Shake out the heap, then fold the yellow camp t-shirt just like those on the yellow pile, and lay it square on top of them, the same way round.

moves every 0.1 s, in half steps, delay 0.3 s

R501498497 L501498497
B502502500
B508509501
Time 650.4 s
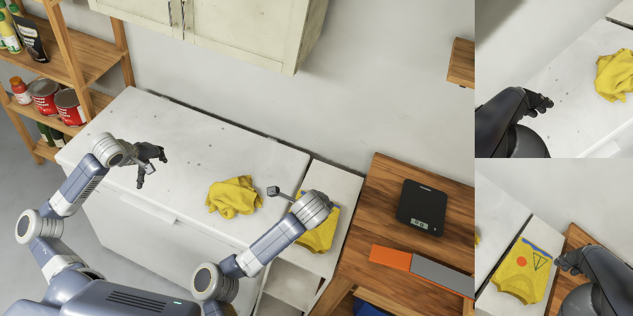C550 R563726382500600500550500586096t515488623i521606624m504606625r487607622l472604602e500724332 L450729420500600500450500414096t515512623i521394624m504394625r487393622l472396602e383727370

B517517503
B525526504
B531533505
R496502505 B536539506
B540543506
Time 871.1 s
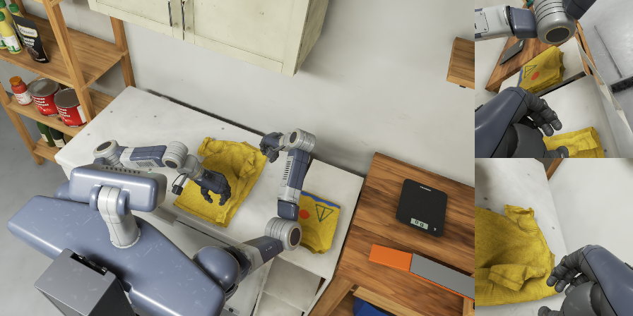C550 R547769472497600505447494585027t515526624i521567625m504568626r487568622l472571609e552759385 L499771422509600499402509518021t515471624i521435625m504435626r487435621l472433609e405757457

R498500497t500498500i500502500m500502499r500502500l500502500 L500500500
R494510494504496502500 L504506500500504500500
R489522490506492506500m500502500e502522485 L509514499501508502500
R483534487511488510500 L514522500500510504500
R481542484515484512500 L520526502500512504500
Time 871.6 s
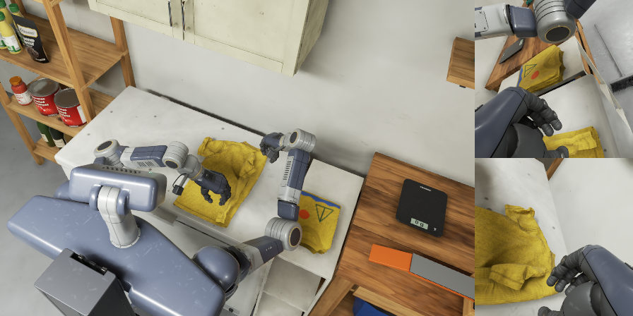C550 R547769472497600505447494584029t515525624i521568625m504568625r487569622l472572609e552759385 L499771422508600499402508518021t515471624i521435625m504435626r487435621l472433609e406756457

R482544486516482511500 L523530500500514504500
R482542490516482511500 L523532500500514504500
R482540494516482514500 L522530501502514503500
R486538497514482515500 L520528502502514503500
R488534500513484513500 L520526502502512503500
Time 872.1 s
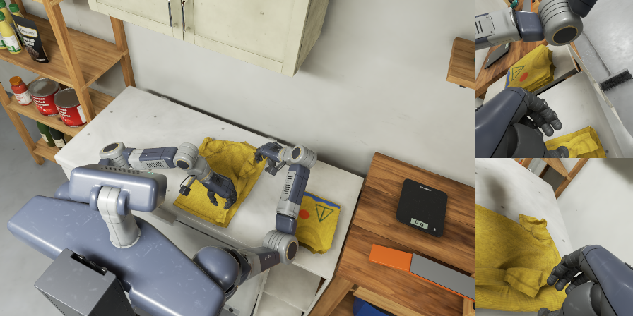C550 R543779469486598516437479575031t515524624i521569625m504570625r487570622l472572609e550770379 L504778422504600499404504529021t515471624i521435625m504435626r487435621l472433609e410758456

R489526502512488511500 L517524501500510504500
R491518501508492509500 L512518500499508503500
R494512499506494506500 L506510499500506500500
L502504499
hold
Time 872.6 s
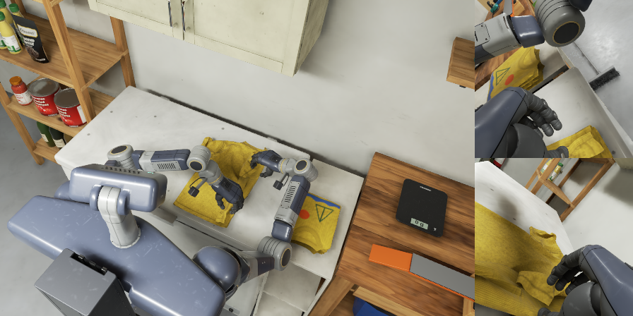C550 R539788469471592525431462561031t515524624i521569625m504570625r487570622l472572609e546777377 L510786423500600499408500539021t515471624i521435625m504435626r487435621l472433609e416760455

R497498499500500500500
hold
L499498498501500502500
R502498503 L502502496504500507500
R504500510 L505506492506500513500e526476505
R505502516 L506510491509500518500e540464503
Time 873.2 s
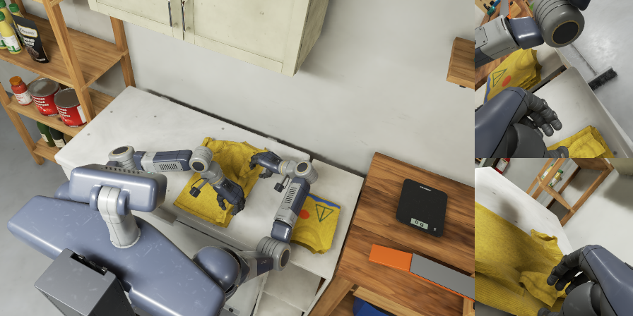C550 R539790470469591526431459559031t515524624i521569625m504570625r487570622l472572609e546778377 L511787423500600499409500541021t515471624i521435625m504435626r487435621l472433609e417761454

R504504518500498500500 L506512491512500523500
R500506519500498500500 L506514491512500528500
R497508514 L505518492512500528500
R495510510 L501518494511500521500
R490514506 L496520498508500514500
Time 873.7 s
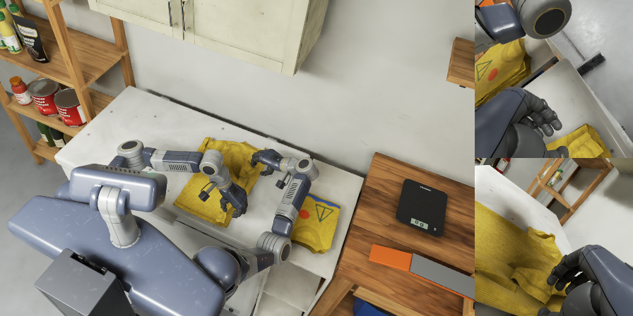C550 R540791474469591526430459559031t515524624i521569625m504570625r487570622l472572609e546775380 L512789422483598507410482540021t515471624i521435625m504435626r487435621l472433609e425754455

R485516507 L492516503504500507500
R481512507 L489512505
R481506507 L485506507
R483502506 L484502505
R486498504 L488500503
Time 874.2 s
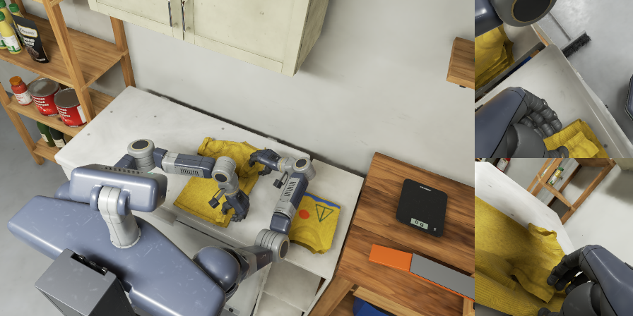C550 R538795477469591526430459559031t515524624i521569625m504570625r487570622l472572609e544774382 L511794422469594514414465538021t515471624i521435625m504435626r487435621l472433609e435750453

R490498504 L490500504
L494498501
hold
hold
hold
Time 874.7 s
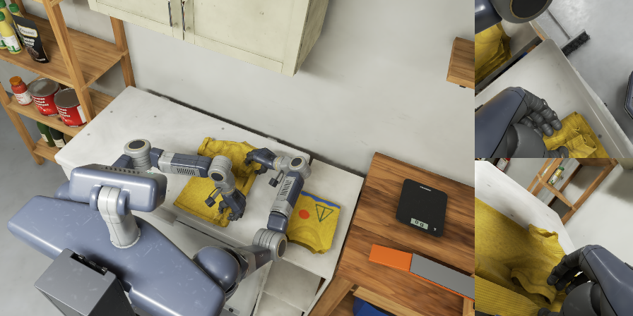C550 R535795478469591526430459559031t515524624i521569625m504570625r487570622l472572609e543775383 L508795424469594514414466538021t515471624i521435625m504435626r487435621l472433609e431751454

hold
R497496495 L499496498
R499492494 L501494497
R499494494 L501494497
R497496495
R493498497 L497498499
R492498498 L494498501
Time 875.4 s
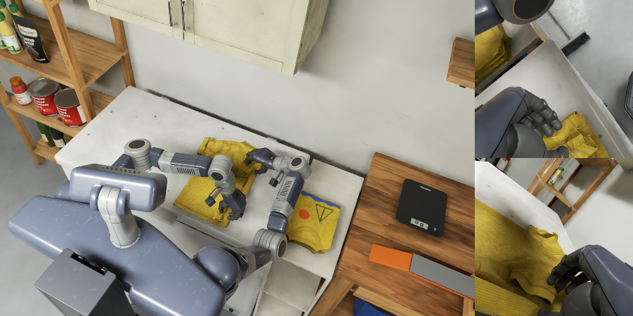C550 R535794478469591526430459559031t515524624i521569625m504570625r487570622l472572609e543775383 L509794424469594514414466538021t515471624i521435625m504435626r487435621l472433609e432751454

R491498501 L490498504
R489498502 L490500504
L494500501
hold
hold
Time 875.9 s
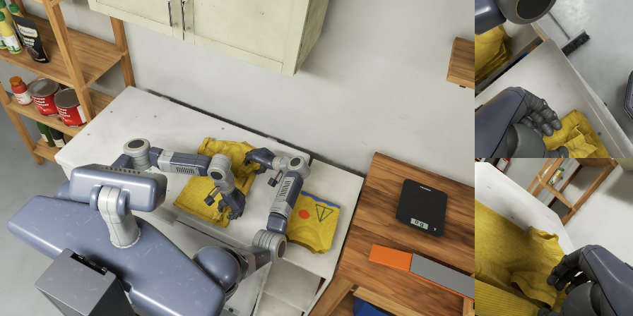C550 R534794478469591526430459559031t515524624i521569625m504570625r487570622l472572609e543775383 L508794424469594514414466539021t515471624i521435625m504435626r487435621l472433609e431751454

R497500499t500504500i500498500m500496500r500495500l500496500 L497498499t500496500i500503500m500505499r500504500l500504500
Rt500505500i500497500m500495500r500494500l500495500 L496500500t500495500r500505500l500505500
Rm500495500l500495500 L496500500i500504500m500505500l500505500
R496500498t500504501i500497501m500495500r500494500l500495500 L496500500t500496500i500504500m500504500r500505500l500505500
Rt500503501i500497501m500495500r500494500l500494500 L496500500t500496500m500504500r500505500l500505500
R497500499t500504500i500496500m500495500r500494500l500494500 L496500500t500496500i500504500m500505500r500505500l500505500
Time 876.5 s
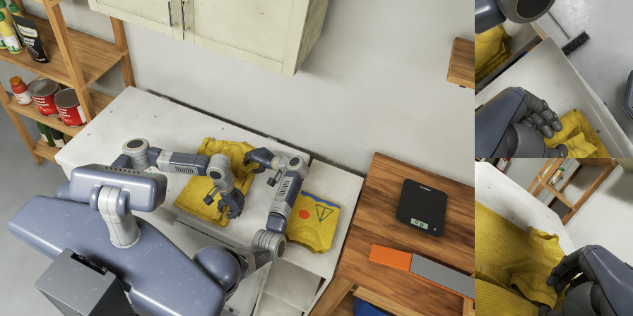C550 R533794478469591526430459559025t515527624i521567625m504566625r487566622l472569609e542776383 L507794425469594514414466538014t515468624i521438625m504440625r487438621l472437609e430751454

R497500499t500506500i500494500m500495500r500494500l501494500 L496500500t500496500i500504500m500505500r500505500l500505500
Rt500507500i500494500m500495500r500494500l501494500 Lt500496500i500504500m500505500r500505500l500505500
Rt500506500i500494500m500494500r500494500l500494500 L494500499t500496500i500504500m500505500r500505500l500505500
R497500499t500506500i500493500m500494500r500494500l500494500 Lt500496500i500504500m500505500r500505500l500505500
Rt500506500i500494500m500494500r500494500l500494500 Lt500495500i500504500m500505500r500505500l500505500
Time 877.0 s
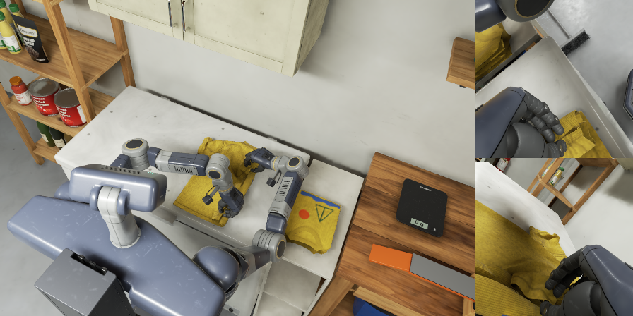C550 R533795478469591526430459559012t515533625i521562626m504559626r487557622l472560610e542776383 L506794425469594514414466538002t515462624i521444625m504446625r487445622l472444609e429751454

Rt500506500i500493500m500494500r500494499l500494500 Lt500495500i500505500m500504500
Rt500507500i500493499m500494500l500495500 Lt500494500i500505500
Rt500507499i500492498m500495499 Li500506498
Rt501515495i499491497m500496498 Lt501486495i499508497m500505498
Rt502529488i498484493m501491495 Lt503473489i498515494m501508496
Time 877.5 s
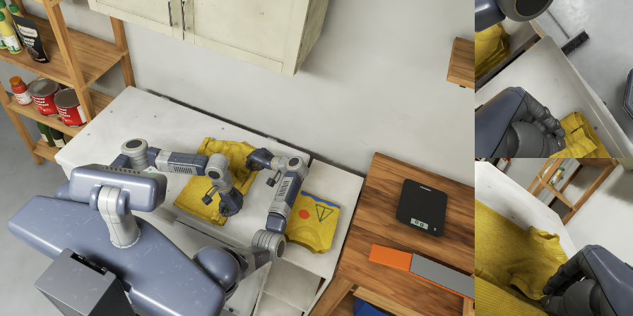C550 R533795478469591526430459559000t515540626i521554626m504551626r487548622l472551610e542776383 L506795425469594514414466538000t515459625i521448626m504452626r487452622l472451609e429751455

Rt504538482i498479490m501489494 Lt504464483i498520491m501510494
Lt504467484
Lt505467484
hold
hold
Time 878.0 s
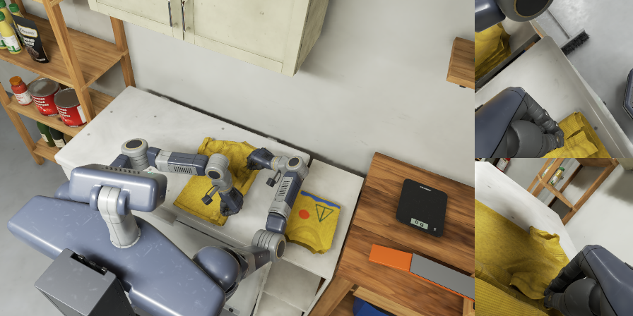C550 R533795478469591526430459559000t514543625i519552626m505548626r487547621l472549610e542776383 L506795425469594514414466538000t515455625i519447626m505453626r487453622l472451609e429751455

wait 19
R500490496499500498500 L497494499499500498500i498520491
R502480496497500495500 L498488501497500495500t502476489i499516494m499506496r500497500l500497500
R504470495496500493500 L500482500495500489500t500497497i499501499m498494499r500493500l499489501e484498505
R506464494495500492500 L500478500494500487500t499516500i499489499m498482500r500483500l499483501
R509462492494500490500 L501474497494500487500t499518500i499485499m499482500r500482500l500484500
R514464489493500493500 L501476497494500487500t500517501i500487500r500486500
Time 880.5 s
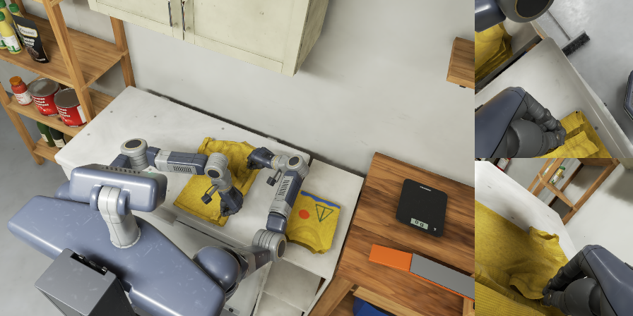C550 R533793478470592525429461559000t515544625i521552626m506547625r487547621l472549610e543775383 L506793425470595513414468539000t516454625i523448626m506453626r487452622l472451609e428751455

R518466487494500494500 L503478498494500487500t500510500i500491499m500493500l501494499
R519468488494500494500 L503478498493500485500
R519472488496500493500e518472503 L503480498494500487500
R516476488496500493500 L503482498495500489500
R514482489495500496500 L502488496497500492500
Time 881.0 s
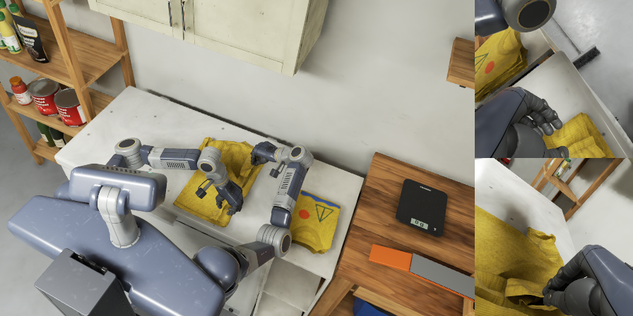C550 R537784476477595520427470561000t515544625i521552626m506547625r487547621l472549610e546769385 L507787425482598508411481540024t515472625i522433626m504434625r487432622l472432609e423752456

R509488492 L501492497497500495500
R504494495499500498500
hold
L499498498
hold
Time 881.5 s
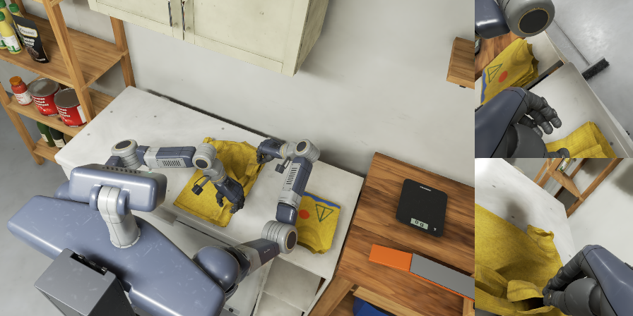C550 R542779473481597516426475562000t515544625i521552626m506547625r487547621l472549610e549764385 L509784424492600504409491541027t515474624i522432625m504432625r487432622l472430609e420754456

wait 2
R504494495
R512490493
R520488490
R525488487
R528490485
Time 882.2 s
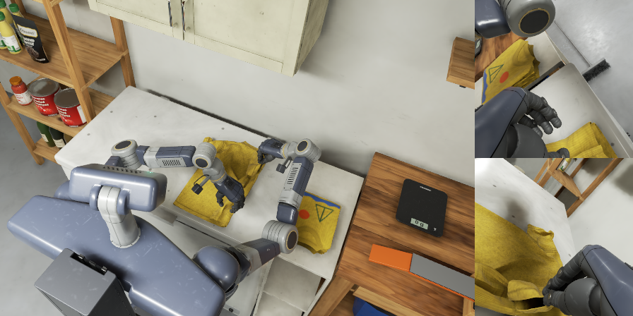C550 R543778473482597516426476562000t515544625i521552626m506547625r487547621l472549610e550764385 L509783424492600503409491541027t515474624i522432625m504432625r487432622l472430609e420754456

R527492483
R525496484
R525502484
R525506484
R519508486
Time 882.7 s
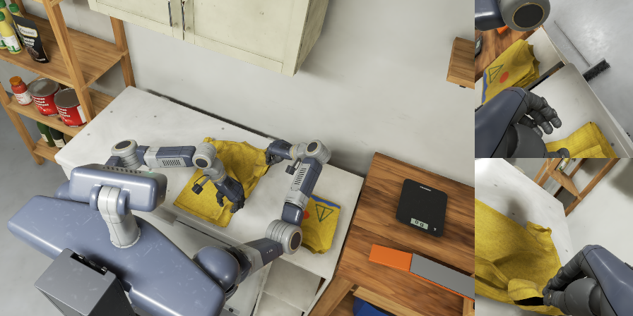C550 R550775469482597516426476562000t515544625i521552626m506547625r487547621l472549610e552761383 L509783424492600503409491541027t515474624i522432625m504432625r487432622l472430609e420754456

R514506489
R509506492
R504502495
hold
hold
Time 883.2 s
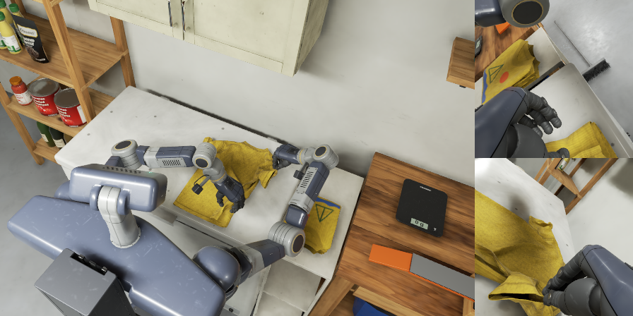C550 R557777466482597516426476562000t515544625i521552626m506547625r487547621l472549610e554761382 L509783424492600503409491541027t515474624i522432625m504432625r487432622l472430609e420754456

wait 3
R494498499
hold
R497498499
hold
hold
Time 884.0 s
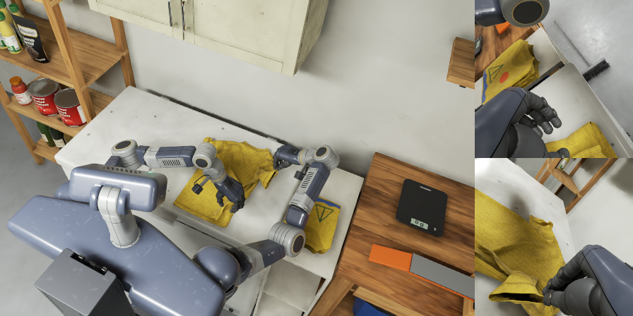C550 R557778466482597516426476562000t515544625i521552626m506547625r487547621l472549610e554761381 L509783424492600503409491541027t515474624i522432625m504432625r487432622l472430609e420754456

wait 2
L493506500503502505500t500497500i499503500m500503500r500503500l500503500
L488512500505502508500t500495499i499500500m500501500
L487514498505504508500t501489497i499503499m500503499
L487514498506504510500t500498500i500499500m500501500
L486512500506504510500t500495499i500503500m500502500
